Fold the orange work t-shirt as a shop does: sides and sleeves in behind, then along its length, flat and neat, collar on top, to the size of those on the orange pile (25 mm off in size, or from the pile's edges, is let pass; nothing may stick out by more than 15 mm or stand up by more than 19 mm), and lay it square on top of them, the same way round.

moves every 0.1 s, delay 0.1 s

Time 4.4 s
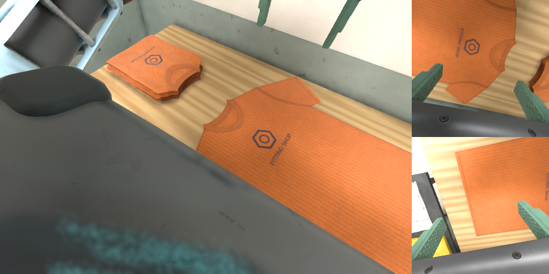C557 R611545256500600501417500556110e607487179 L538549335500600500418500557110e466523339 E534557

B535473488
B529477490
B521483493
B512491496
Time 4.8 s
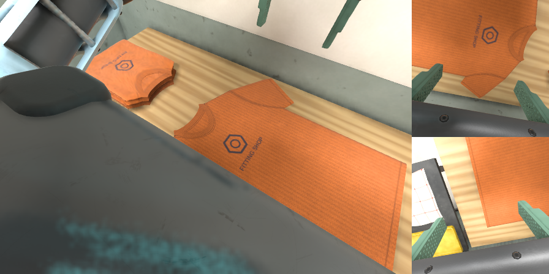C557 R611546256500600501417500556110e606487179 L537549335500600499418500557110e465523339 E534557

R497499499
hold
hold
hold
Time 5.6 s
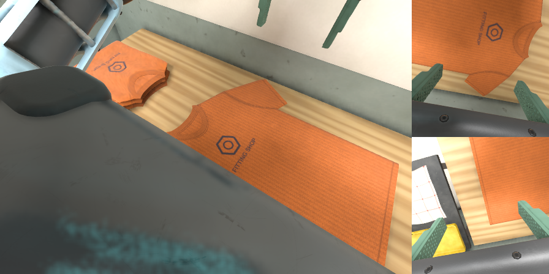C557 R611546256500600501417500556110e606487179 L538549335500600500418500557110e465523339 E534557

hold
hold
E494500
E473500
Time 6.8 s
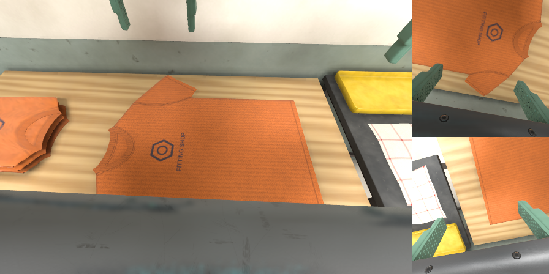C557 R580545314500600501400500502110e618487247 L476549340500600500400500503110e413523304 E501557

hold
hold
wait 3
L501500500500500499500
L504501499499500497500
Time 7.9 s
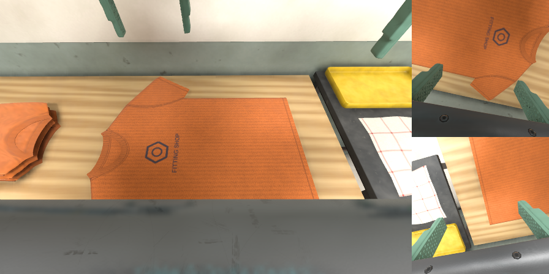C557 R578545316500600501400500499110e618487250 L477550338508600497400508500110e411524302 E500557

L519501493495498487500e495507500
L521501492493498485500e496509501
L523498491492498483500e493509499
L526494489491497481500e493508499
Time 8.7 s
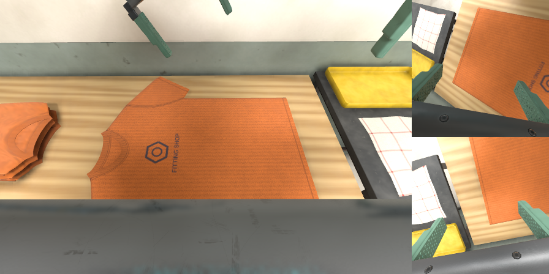C557 R578545316500600501400500499110e618487250 L497545329558578478419556483110e406531302 E500557

L524472493482491475500e491514498
L520466497481490475500e492513498
L516463501479489475500e491515497
L510460507477488474500e490515497
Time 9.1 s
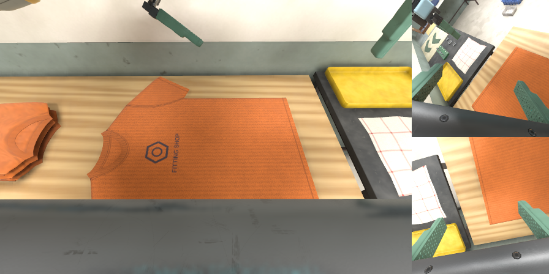C557 R578546316500600501400500499110e618487250 L507532327586543471448572454110e402536301 E500557

L505458513475487474500e489515496
L498459520472485475500e489516495
L492460527471485476500e489515494
L485465534469485476500e490516494
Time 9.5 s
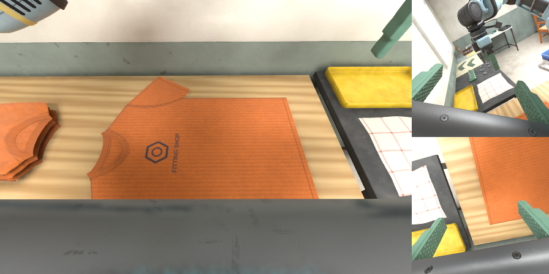C557 R578545316500600501400500499110e618487250 L508514334599498483488559420110e398543299 E500557

L479473541467485477500e489517494
L473479546465484478500e489516493
L468490549464484479500e489517492
L464500550463485480500e490515492
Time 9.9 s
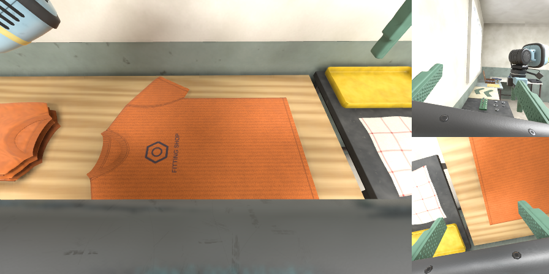C557 R578545316500600501400500499110e618487250 L497502353592464517522509403110e393549296 E500557

L461513551461485482500
L461524549461485483500
L462535545461486485500
L462547540461486487500e491511491
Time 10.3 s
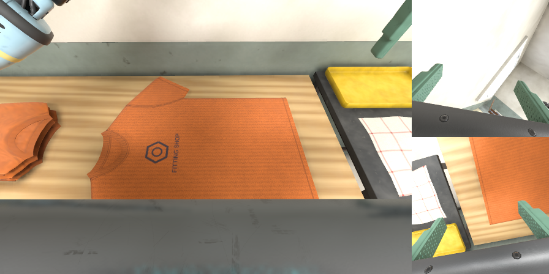C557 R578545316500600501400500499110e618487250 L481510375573464558536447423110e388555292 E500557

L464556534461486489500e493512492
L467565528461487491500e494510493
L469570521461487492500e495507495
L471574514461487495500e496505496
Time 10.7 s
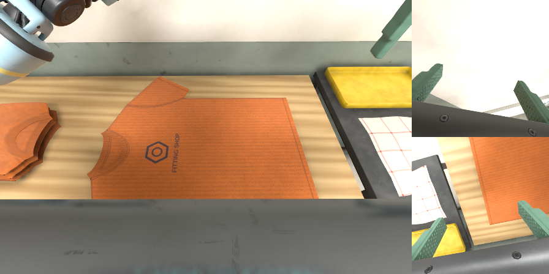C557 R578546316500600501400500499110e618487250 L465537389555498583534409475110e385560289 E500557

L472577506462487497500e497502497
L473577499463487499500
L472575493464487501500
L473570487466488502500
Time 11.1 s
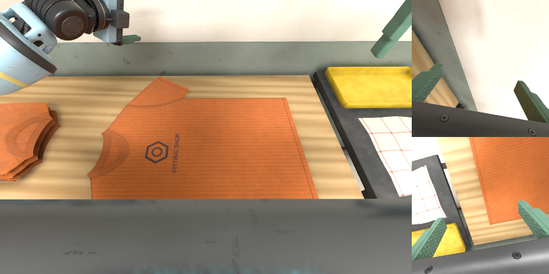C557 R578545316500600501400500499110e618487250 L453570390539545580529411535110e383561287 E500557

L472565482468488503500e501496502
L472558479469488504500e502494503
L472550476471488505500e503495504
L474544474474489506500e503496504
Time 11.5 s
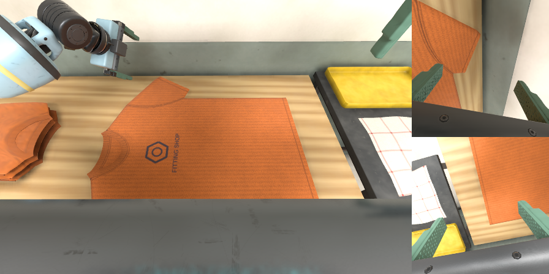C557 R578546316500600501400500499110e618487250 L441598382524580555522440577110e384560288 E500557

L474536475477489506500e503495504
L475529475478490505500e503495503
L477523476480491505500e503496503
L480518478483492505500e502496503
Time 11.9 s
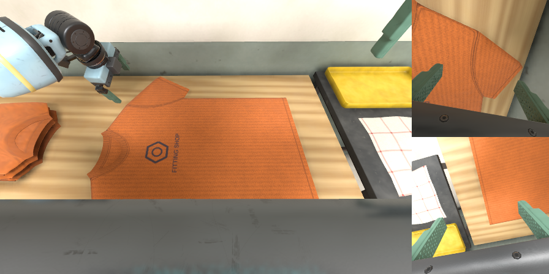C557 R578545316500600501400500499110e618487250 L430613371510596526511473595110e385559289 E500557

L483513480486493505500e502497502
L486509483488494504500e502497502
L489507486490495503500e502497502
L491506489493496502500
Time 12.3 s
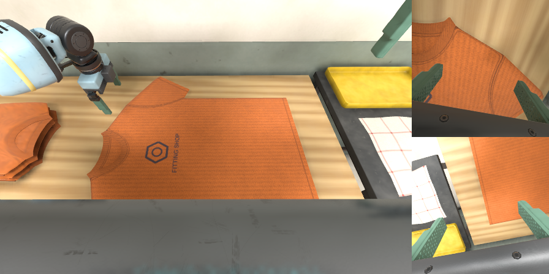C557 R578545316500600501400500499110e618487250 L423619362502600506503494600110e385557290 E500557

L494502494495498502500
L497502496497499501500
hold
L499500500
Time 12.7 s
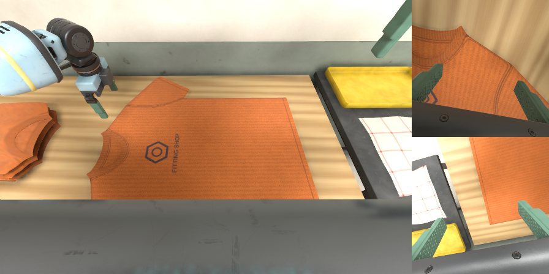C557 R578545316500600501400500499110e618487250 L420620359500600500499500600110e386557290 E500557

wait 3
R501500500
R503499500501500501500
R507497501502501502500
R511496502503502503500e506502491
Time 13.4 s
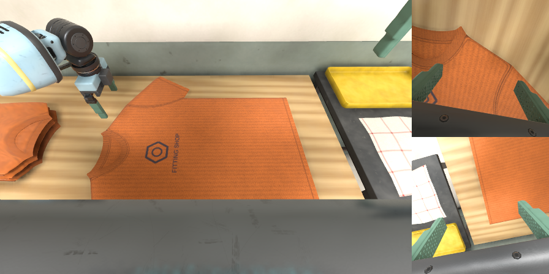C557 R579545316499600502400499499110e619488249 L420620359500600500500500600110e386557290 E500557

R514495502503502504500e507503488
R517494501504502505500e511506486
R520494502505502505500e514509484
R523493502506502506500e515511482
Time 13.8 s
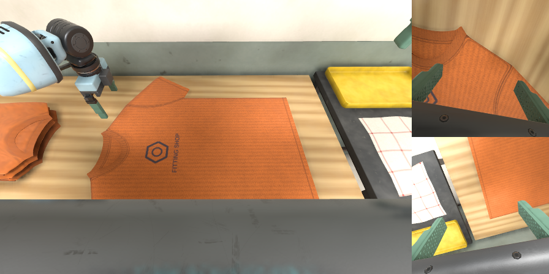C557 R585543317492599508400492502110e623490244 L420620360500600500500500600110e386557290 E500557

R526496501506502507500e516516480
R529497501507502508500e517519479
R531499501508502508500e518522479
R533502501508502508500e519525480
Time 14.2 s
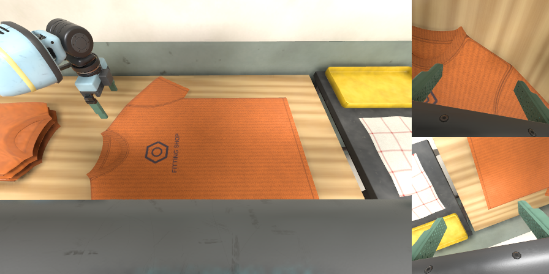C557 R598540317481597518402480504110e630496236 L420620359500600500500500600110e386557290 E500557

R534508502508501508500e519530483
R534514503508499508500e518535485
R531521504508498508500e516537489
R528526505507497507500e515542493
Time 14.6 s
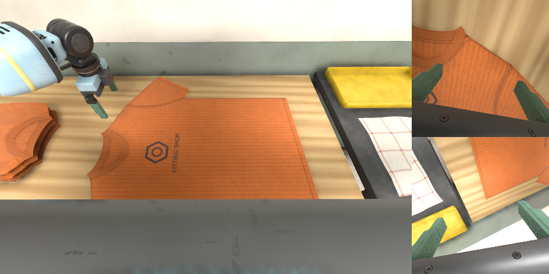C557 R612545318469590530405468500110e638510228 L420620359500600500500500600110e386557290 E500557

R523532507507495506500e513544498
R516539511506493506500e510545504
R508541515506491505500e507545510
R499544518506489504500e505545518
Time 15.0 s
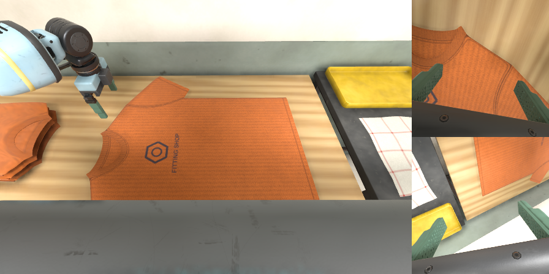C557 R621560322457583536410458488110e644529227 L420619359500600500500500600110e385557290 E500557

R488543522506487503500e501542523
R479543526506485501500e496540529
R470541528506482500500e492536535
R464540528506481498500e489530537
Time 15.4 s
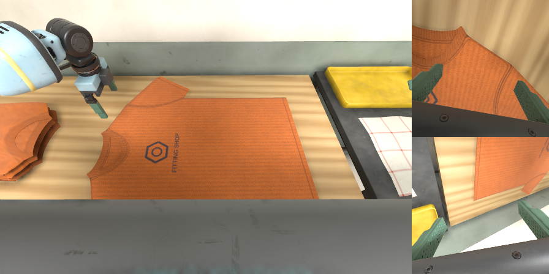C557 R615579333447578533417457465110e644549237 L420620360500600500500500600110e386557291 E500557

R460536528506480496500e486524539
R459532526506479493500e483519541
R460532523505478491500e481514540
R462532520504478489500e479509539
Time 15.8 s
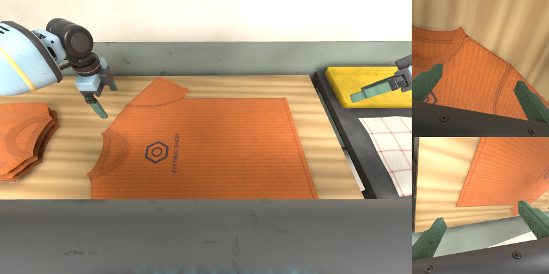C557 R598595345444580521430467437110e638560255 L420620360500600500500500600110e386557290 E500557

R466531517504477486500e478505537
R471528514504477485500e478502534
R476527512503478484500e478500532
R481523511503479484500e478497529
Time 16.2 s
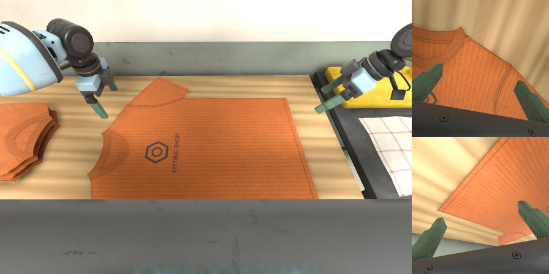C557 R583608352456590508451484414110e628563272 L420620360500600500500500600110e386557290 E500557

R486520509502480484500e479496525
R490517509502481485500e480496523
R492514508501483486500e481496520
R495509507501485486500e483494517
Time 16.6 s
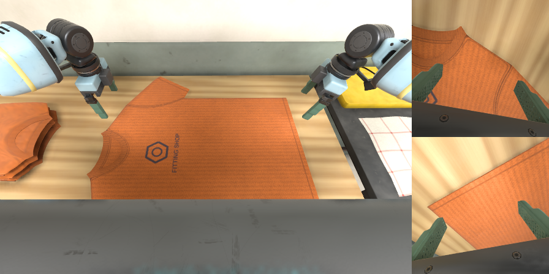C557 R577617357477597501477495403110e619561283 L420620359500600500500500600110e386557290 E500557

R497506507501487488500e485494514
R498505506501489490500e488496511
R498503505501491492500e490496509
R499501504501494494500
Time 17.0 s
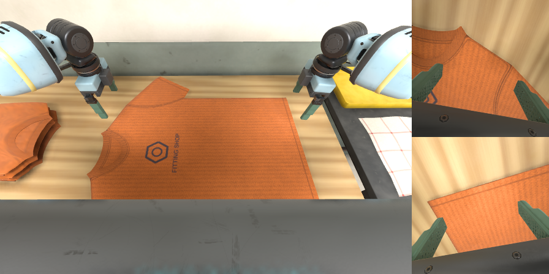C557 R576620360495600500496499400110e612559290 L420620360500600500500500600110e386557290 E500557

R500500503501496496500
R500501501500498498500
hold
R500500500
